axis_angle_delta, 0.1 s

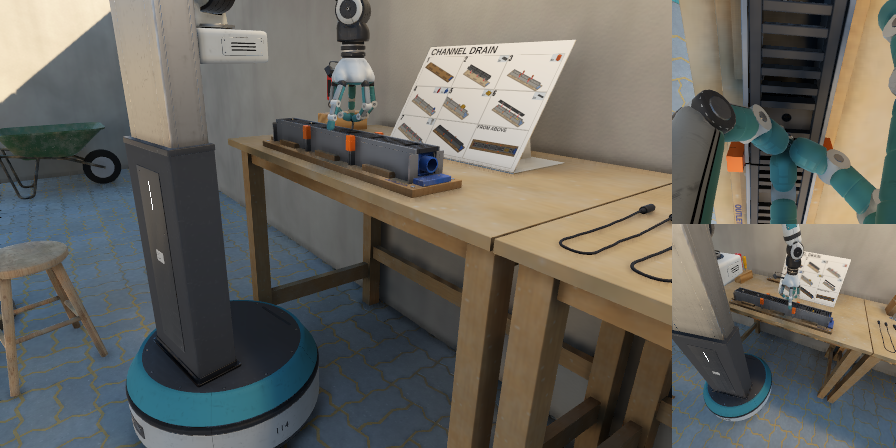R 235 -355 966, 0 0 -100, 49 -87 0, 5, tips 0 -9 133, 89 -29 144, 8 9 134, -6 8 133, -90 -29 145. Base. Camera -572 -1151 1100, 64 69 -34, 73 -69 -1

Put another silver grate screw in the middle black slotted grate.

position: 0.2 0.0 -0.2; rotation: 0.10 -1.00 0.00 3.4; gripper: 0.1; thumb: 0.0 0.6 -0.5; index: 0.0 0.0 0.0; middle: -0.5 -0.5 -0.5; ring: 0.4 -0.4 -0.4; little: -0.1 0.0 -0.1
base: 0.0 0.0 0.0
